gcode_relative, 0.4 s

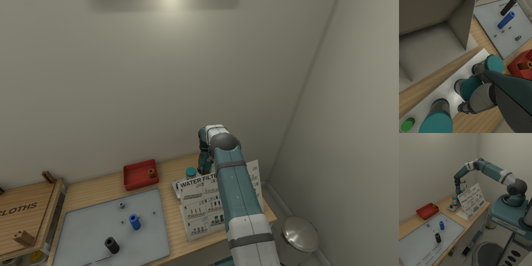R 675 -144 134, 14 -59 -80, -19 78 -60, 76, tips 10 35 126, 22 125 114, 4 128 120. Base. Camera 22 147 940, 74 -25 -62, -32 -95 0

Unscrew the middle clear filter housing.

G91 G1 X17.9 Y16.0 Z0.5 A0.1 B0.2 C42.5 S74.2
